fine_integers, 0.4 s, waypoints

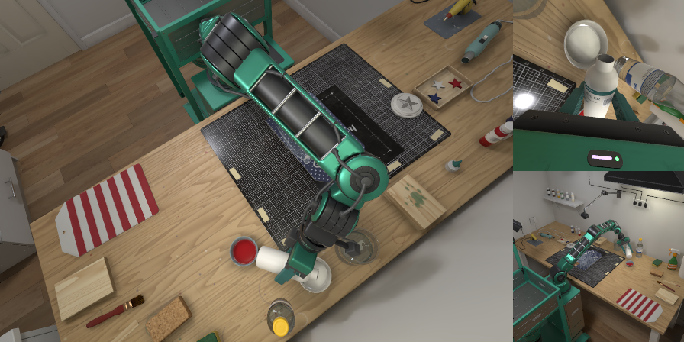R 982 -309 64, 9 -48 -87, 48 -75 46, 57. Camera 982 -319 775, -36 13 -92, 55 83 -9
98246,-30935,6367,25460,6801,-467,5723

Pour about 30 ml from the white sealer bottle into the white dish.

98179,-30892,6351,25457,6805,-482,5273
